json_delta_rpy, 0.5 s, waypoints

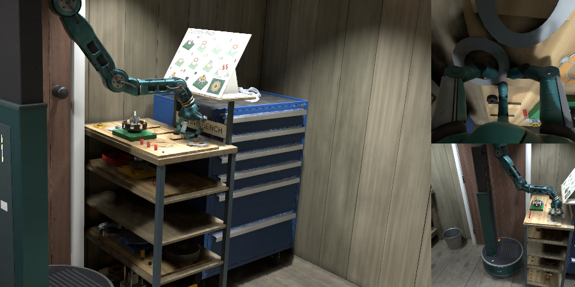R 565 -180 858, 2 15 -99, -83 55 7, 21, tips 0 -20 136, 15 9 137, -17 10 136. Base. Camera -1072 -1739 1395, 74 63 -24, 66 -75 6

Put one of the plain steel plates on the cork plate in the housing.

{"arm": {"grip": 0.01, "thumb": {"thumb_x": 0.0, "thumb_y": 3.9, "thumb_z": -1.7}, "index": {"index_x": -6.0, "index_y": -3.5, "index_z": -2.6}, "middle": {"middle_x": 6.1, "middle_y": -3.4, "middle_z": -2.6}}}
